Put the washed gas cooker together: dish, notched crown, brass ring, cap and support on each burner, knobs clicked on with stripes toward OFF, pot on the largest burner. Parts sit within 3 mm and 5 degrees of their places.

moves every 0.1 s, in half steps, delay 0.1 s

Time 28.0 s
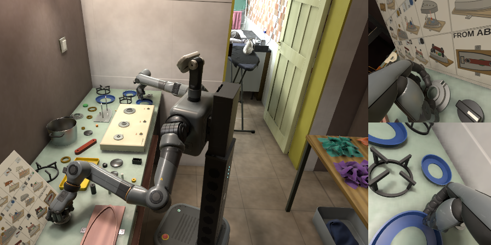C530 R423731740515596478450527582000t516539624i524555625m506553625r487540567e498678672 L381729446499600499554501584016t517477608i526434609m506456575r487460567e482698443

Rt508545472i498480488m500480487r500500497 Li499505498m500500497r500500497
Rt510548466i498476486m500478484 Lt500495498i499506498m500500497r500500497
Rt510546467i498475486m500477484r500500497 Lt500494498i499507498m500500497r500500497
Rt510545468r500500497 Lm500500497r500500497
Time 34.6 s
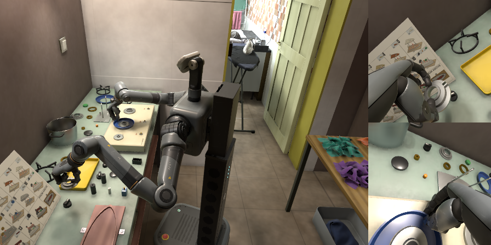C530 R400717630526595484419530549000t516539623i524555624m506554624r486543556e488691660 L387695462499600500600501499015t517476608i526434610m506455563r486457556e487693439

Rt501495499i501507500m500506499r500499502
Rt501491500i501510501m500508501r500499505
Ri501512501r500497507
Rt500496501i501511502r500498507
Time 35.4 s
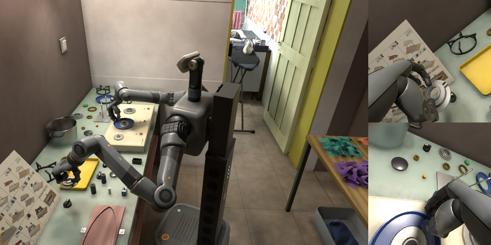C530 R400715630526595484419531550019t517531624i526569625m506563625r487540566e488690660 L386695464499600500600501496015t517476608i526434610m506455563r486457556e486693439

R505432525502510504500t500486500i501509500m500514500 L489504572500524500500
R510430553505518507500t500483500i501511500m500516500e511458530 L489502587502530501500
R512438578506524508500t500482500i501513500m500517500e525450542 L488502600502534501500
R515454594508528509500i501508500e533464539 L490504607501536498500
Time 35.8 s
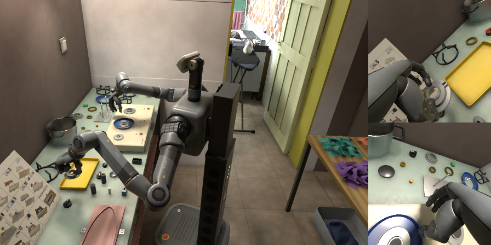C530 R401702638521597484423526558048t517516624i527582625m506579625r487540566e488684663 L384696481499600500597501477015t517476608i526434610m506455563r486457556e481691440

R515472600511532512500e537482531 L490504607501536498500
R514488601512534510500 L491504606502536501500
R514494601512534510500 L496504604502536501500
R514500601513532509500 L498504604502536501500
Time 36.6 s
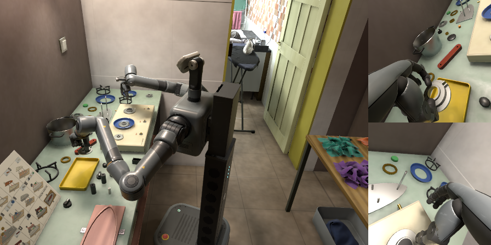C530 R406696681501600496457504590066t517506624i527588625m506588625r487540566e501678674 L382698527500600500572500430015t517476608i526434610m506455563r486457556e457683445

R506494536506512502500e506490505 L509504607503536500500
R504496517e505492504 L511502607503536500500
R503498505502502501500e503496503 L514502607502536501500
L517504609502534501500
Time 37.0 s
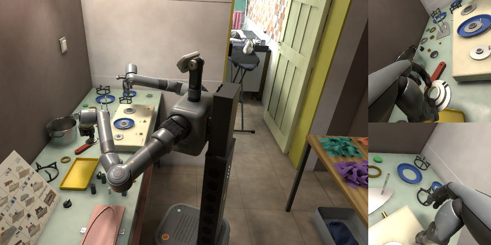C530 R407695688500600500464500593066t517506624i527588625m506588625r487540566e502677675 L384699549500600500551500414015t517476608i526434610m506455563r486457556e443684456

R500500500 L519504608503534500500
L520504606503534500500
L522504603500534500500
L525502603500534500500
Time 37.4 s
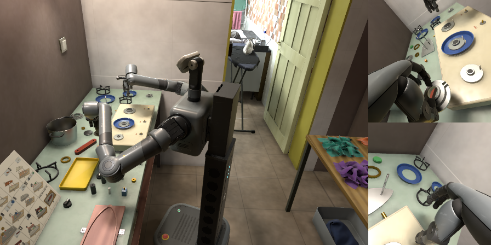C530 R407695688500600500464500593066t517506624i527588625m506588625r487540566e503677675 L388701572500600500527500404015t517476608i526434610m506455563r486457556e431686472

L525502603502534501500
L528504603502534501500
L531504600503532500500
L531502600503532500500
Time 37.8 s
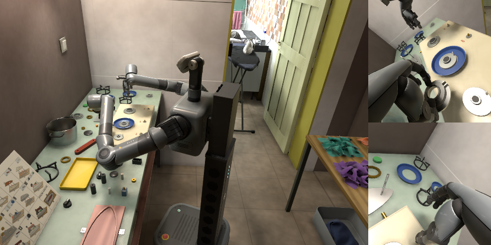C530 R407695688500600500464500593066t517506624i527588625m506588625r487540566e503677675 L394702595500600500502500400015t517476608i526434610m506455563r486457556e424686491

L530502597502532501500
L531502587500528500500
L529502574500524500500
L521502555502518501500
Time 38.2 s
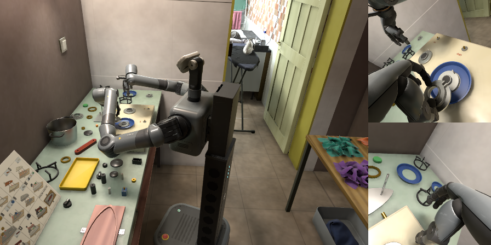C530 R407695688500600500464500593066t517506624i527588625m506588625r487540566e503677675 L401702615501600500479500402015t517476608i526434610m506455563r486457556e421683510

R500498497 L513500534502510501500
L507500516503504500500
hold
hold
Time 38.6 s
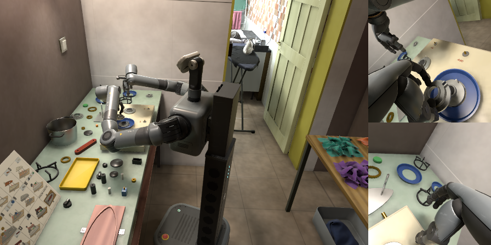C530 R407695688500600500464500593066t517506624i527588625m506588625r487540566e503677675 L403703622500600501472501404015t517476608i526434610m506455563r486457556e421682519

R500500500 L498498499500500500500
L500498500
hold
R502500501
L506502500500498500500
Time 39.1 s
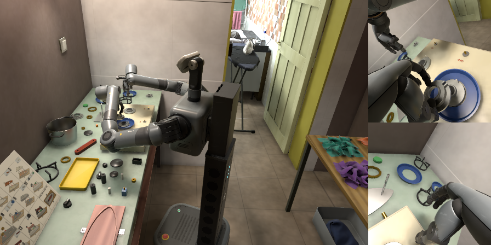C530 R407695688500600500464500593066t517506624i527588625m506588625r487540566e502677675 L403702622500600501472501404015t517476608i526434610m506455563r486457556e421682519

L514504502501494498500
L523510501503490497500
L527516502504488495500
L526520504504490495500
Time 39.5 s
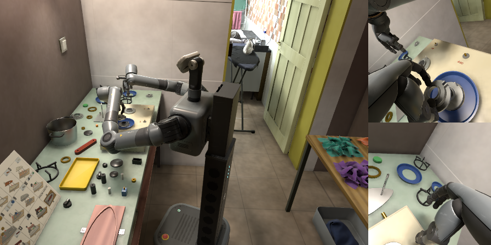C530 R407695688500600500464500593066t517506624i527588625m506588625r487540566e503677675 L406704622501600502476502403015t517476608i526434610m506455563r486457556e422684517

L517520501503494497500
L508522499501496498500
L503524500
L500524500
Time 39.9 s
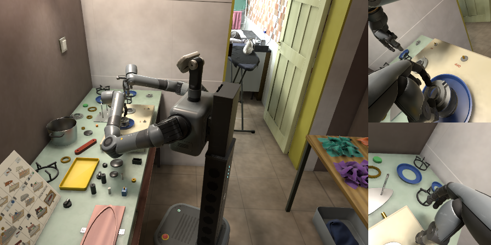C530 R407695688500600500464500593066t517506624i527588625m506588625r487540566e503677675 L410708622504600504482505402015t517476608i526434610m506455563r486457556e423688515

L500522500
L500518500
L500514500
L502510501
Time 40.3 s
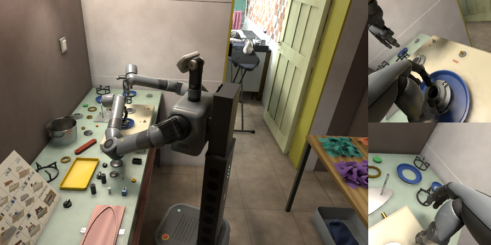C530 R407695688500600500464500593066t517506624i527588625m506588625r487540566e503677675 L410713622504600504482505402015t517476608i526434610m506455563r486457556e424690515

hold
hold
R500500500 L500500500
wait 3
Lt501494498i499507497
Lt500499500i500501500
Lt500501500i500499500
Lt500502500i500498500
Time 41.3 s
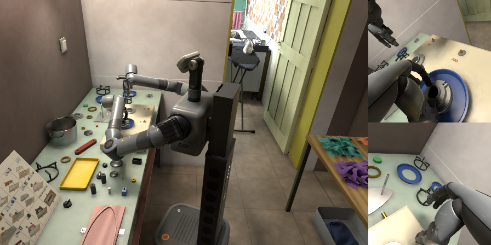C530 R407695688500600500464500593066t517506624i527588625m506588625r487540566e503677675 L410714622504600504482505402015t517476608i526434610m506455563r486457556e424691514

Lt500503500i500497500
Lt500505500i500494500m500501502r500501502
Li500494499m500500506r500502506
Lm500500506r500503506
Lt500501499m500500506r500502507
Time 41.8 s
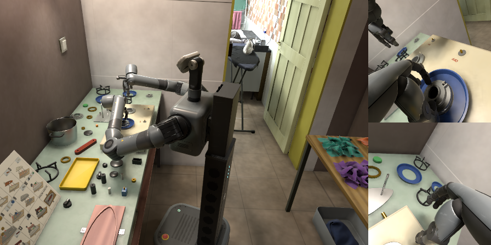C530 R407695688500600500464500593066t517506624i527588625m506588625r487540566e503677675 L410714622504600504482505402022t517481608i526428610m506456565r487458558e424691514

Lm500500506r500501505
L500494500r500500504
L500480500m500500504
L495464493t500504501i500495501
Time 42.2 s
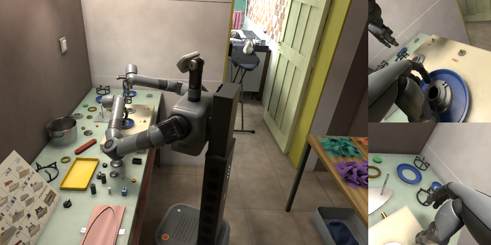C530 R407695688500600500464500593066t517506624i527588625m506588625r487540566e503677675 L410714622504600504482505402024t517482607i526426609m506456573r487460566e424690515

L483450477500496500500t500508505i500491506
L465448457500492500500
L449460436500488500500t500505504
L438476421497484500500t500502502
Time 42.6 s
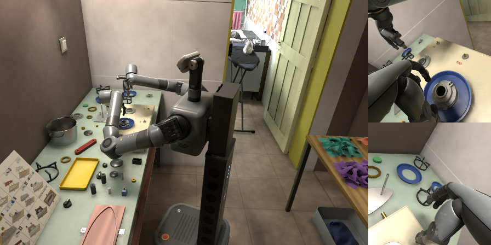C530 R407695688500600500464500593066t517506624i527588625m506588625r487540566e503677675 L406704618503600504485505401034t517488611i527418614m506456575r487460566e422687512

L434490417497484500500
L432498416500484500500t500500501
L432504416500484500500
L432506416499484502500
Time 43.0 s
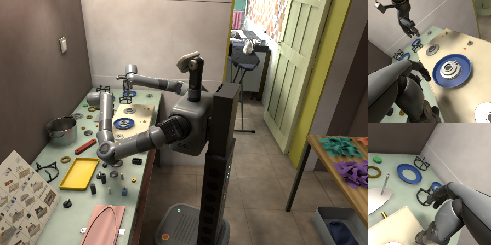C530 R407695688500600500464500593066t517506624i527588625m506588625r487540566e503677675 L392701600503600504497504400037t517490613i527417615m506456575r487460566e422686499

L432506416499484502500
L432508416499484502500
L434510414497484500500
L434510414497484500500
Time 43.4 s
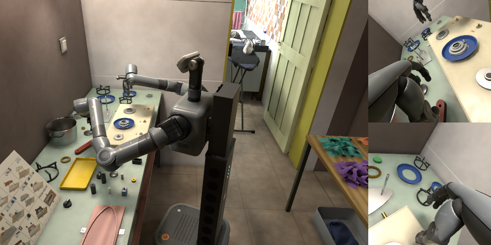C530 R407695688500600500464500593066t517506624i527588625m506588625r487540566e503677675 L377703582501600504509504400037t517490614i527417615m506456575r487460566e424686487

L434512417499484502500
L434516417499484502500
L434516417499484502500
L434518417499484502500
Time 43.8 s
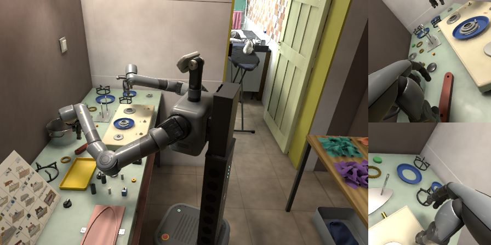C530 R407695688500600500464500593066t517506624i527588625m506588625r487540566e503677675 L363705564500600503521503402037t517490614i527417615m506456575r487460566e427685480

L435524419499484502500
L439528424499486502500
L446532433497488500500
L459532447497490500500
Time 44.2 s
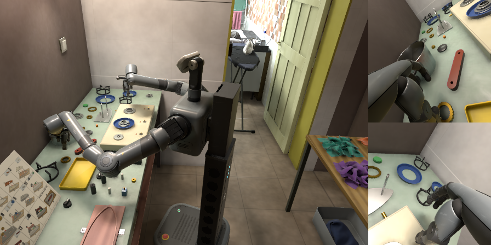C530 R407695688500600500464500593066t517506624i527588625m506588625r487540566e503677675 L348710546499600503532503405037t517490614i527417615m506456575r487460566e428684477

L475530468499494502500
L489524485500496500500
L495512496500498500500
hold
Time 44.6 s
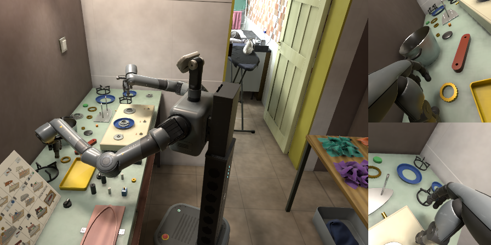C530 R407695688500600500464500593066t517506624i527588625m506588625r487540566e503677675 L342716538500600502537502407037t517490614i527417615m506456575r487460566e428684477

L502500501
hold
L503502503
L509510511e502500494
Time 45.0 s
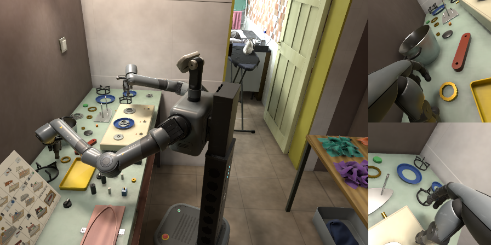C530 R407695688500600500464500593066t517506624i527588625m506588625r487540566e503677675 L342717538499600502537502407037t517490614i527417615m506456575r487460566e428684477

L516522519
L516538521
L514546517
L509540511
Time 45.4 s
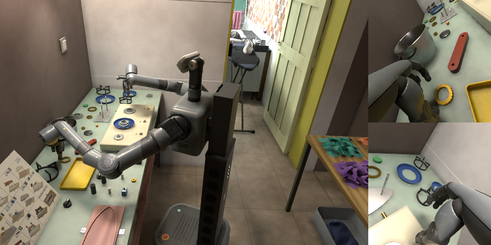C530 R407695688500600500464500593066t517506624i527588625m506588625r487540566e503677675 L344722541499600502537502407037t517490614i527417615m506456575r487460566e429686476

L505532504
L502526501
L502524501
L500518500
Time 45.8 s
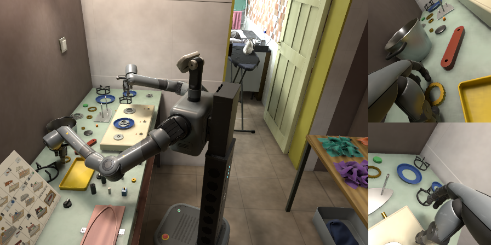C530 R407695688500600500464500593066t517506624i527588625m506588625r487540566e503677675 L345729543499600502537502407037t517490614i527417615m506456575r487460566e430689477

L500512500
hold
Lt501498498i500502498
Lt501495495i500505494
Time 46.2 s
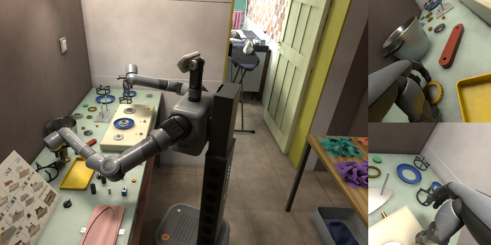C530 R407695688499600500464500593066t517506624i527588625m506588625r487540566e503677675 L346731543499600502537502407036t517490613i527417615m506456575r487460566e430690477

L500510500502500501500i500505494
Lt500495497i500505497
Lt500500501i500501500
Lt500497501i500505500m500500498r500500499
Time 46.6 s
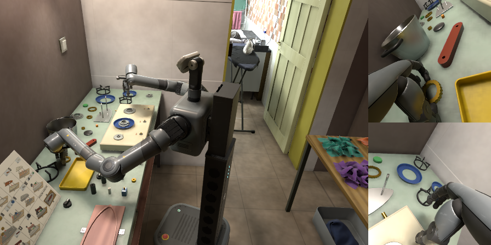C530 R407695688500600500464500593066t517506624i527588625m506588625r487540566e503677675 L345732543499600502537502407030t518485608i527421609m506456575r487460566e431691477

Lt500493500i499508499m500500497r500500497
Lt500491499i499510498
Lm500500497r500500497
Lt501491499m500500497r500500497
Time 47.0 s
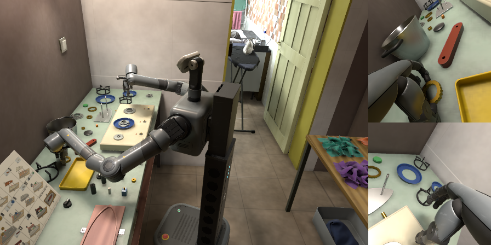C530 R407695688500600500464500593066t517506624i527588625m506588625r487540566e503677675 L346732543499600502537502407028t517485609i527423610m506456572r487460564e431691477

Lm500500497
Lm500500497r500500497
Lm500500497r500500497
hold
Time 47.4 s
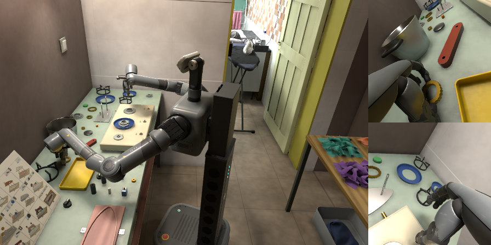C530 R407695688500600500464500593066t517506624i527588625m506588625r487540566e503677675 L346732543499600502537502407028t517484609i527423610m506456569r487460560e431691477

L500488500m500500497r500499498
L500472500
L505450507
L514434517500498500500m500499498r500499499
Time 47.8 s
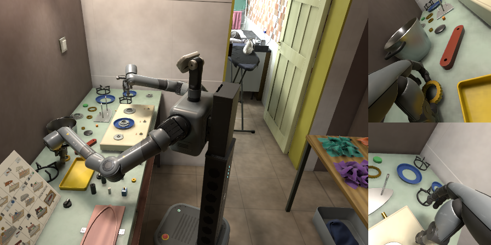C530 R407695688500600500464500593066t517506624i527588625m506588625r487540566e503677675 L346728543499600502537502407028t517484609i527423610m506456565r487459558e431690476

L530426536500494500500
L544430553500490500500
L556444566500490500500
L562458572500490500500
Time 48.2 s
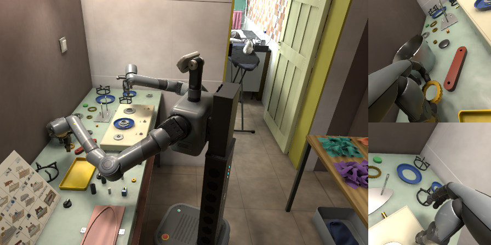C530 R407695688500600500464500593066t517506624i527588625m506588625r487540566e503677675 L353714552498600502542503409029t517484609i527423610m506455564r487458557e430687475

L566472577500488500500
L567482581500488500500
L569490582501488498500
L569494580501488498500
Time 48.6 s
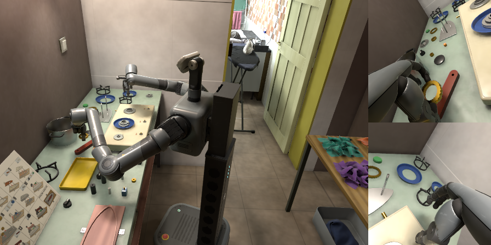C530 R407695688500600500464500593066t517506624i527588625m506588625r487540566e503677675 L368708569498600502550502413029t517484609i527423610m506455564r487458557e430688477

L570496581500488500500
L570498581500488500500
L569498582500488500500
L567498581500488500500
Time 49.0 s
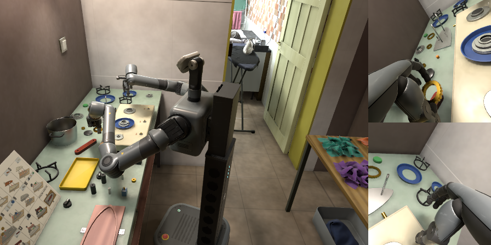C530 R407695688500600500464500593066t517506624i527588625m506588625r487540566e503677675 L383708586498600502558502418029t517484609i527423610m506455564r487458557e428692485

L569496580500488500500
L570492578500488500500
L564488573502488501500
L556486564502490501500e494494563
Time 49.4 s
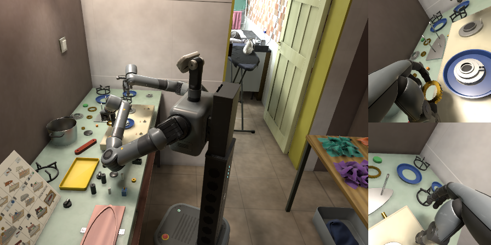C530 R407695688500600500464500593066t517506624i527588625m506588625r487540566e503677675 L398707604498600501565502424029t517484609i527423610m506455564r487458557e426694499

L541486548500492500500e494490547
L527488531
L514494514501498498500
hold
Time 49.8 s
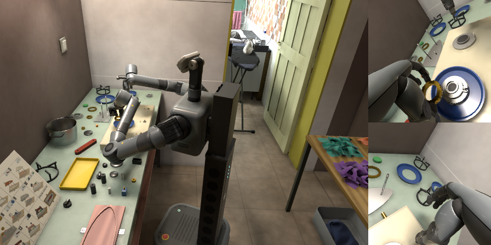C530 R407695688500600500464500593066t517506624i527588625m506588625r487540566e503677675 L406704613498600502569503427029t517484609i527423610m506455564r487458557e425693510

L500500500500500500500
hold
hold
hold
L508502509
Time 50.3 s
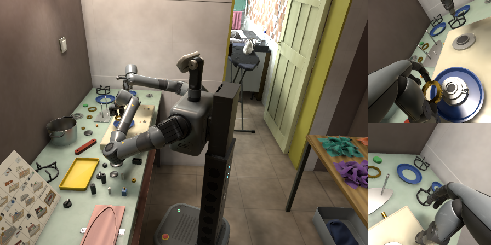C530 R407695688500600500464500593066t517506624i527588625m506588625r487540566e503677675 L406705613498600502569503428029t517484609i527423610m506455564r487458557e425693511

L514506520500500497500
L519514530501500496500
L522524532501500496500
L519528524t502491498r500499499
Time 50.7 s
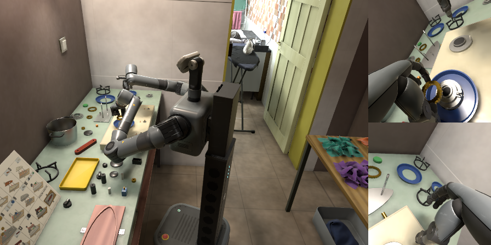C530 R407695688500600500464500593066t517506624i527588625m506588625r487540566e503677675 L408706617500600502569501428029t517484609i527423610m506455564r487458557e426694514

L510526513500500497500
L502524504
L500520500
L501516498
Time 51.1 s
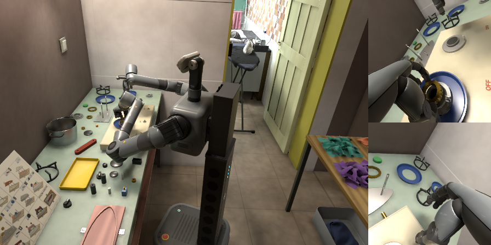C530 R407695688500600500464500593066t517506624i527588625m506588625r487540566e503677675 L411712621502600502569500428029t517484609i527423610m506455564r486457556e428696517

L501510498
L500506500
hold
hold
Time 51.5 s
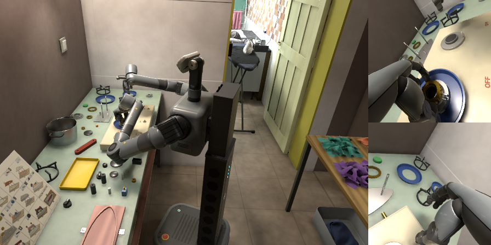C530 R407695688500600500464500593066t517506624i527588625m506588625r487540566e503677675 L411715621502600502569500428029t517484609i527423610m506455564r486457556e428697516

Lt501493499i499506498
Lt501498500i500502500
Lt500501501i500500501
Lt500501502i500499503
Lt500501503i500498504
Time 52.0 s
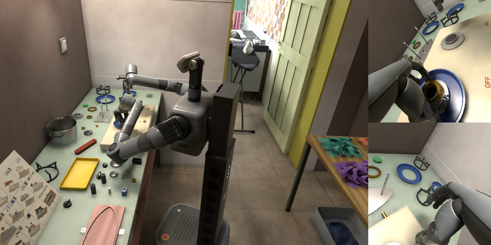C530 R407695688500600500464500593066t517506624i527588625m506588625r487540566e503677675 L411715621502600502569500428030t517485609i527422610m506455564r486457556e428697516

Lt500501503i500498504
Lt500502503
hold
R503500500 L501496498i500499500m500501503r500501503
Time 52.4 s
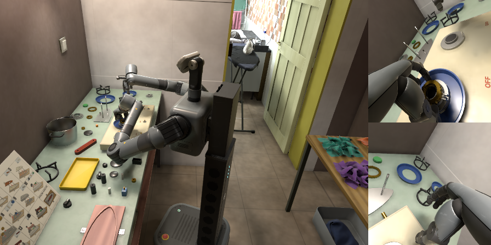C530 R407695688500600500464500593066t517506624i527588625m506588625r487540566e503677675 L411715621502600502569500428034t517487613i527420615m506455564r486457556e428697516

R515500505 L501482498t500501501m500500506r500501505
R528500511 L500466497t500499496i500500496m500501511r500502510
R548500517 L495446488500496500500t500493494i499506494r500502508
R566498525 L488432474499490502500t500489494i499511494
